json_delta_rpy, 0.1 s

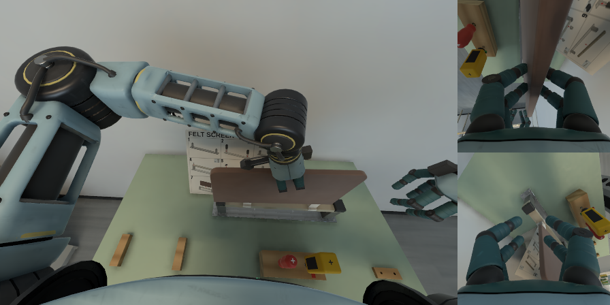R 302 -431 310, 10 14 -98, -82 57 0, 35, tips 18 -25 131, 19 26 132, -19 25 131, -19 -25 131. L 339 -138 332, 17 -34 -92, 98 11 14, 10, tips 18 12 128, 19 -15 131, -19 -16 131, -19 11 128. Base. Camera 129 1 678, 63 4 -78, 5 -100 0

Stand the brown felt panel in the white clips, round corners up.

{"right": {"position": {"x": -0.3, "y": -0.4, "z": -0.1}}, "left": {"position": {"x": 1.5, "y": -5.5, "z": -6.4}, "rotation": {"roll": 0.1, "pitch": -0.8, "yaw": -0.1}, "grip": 0.00}}
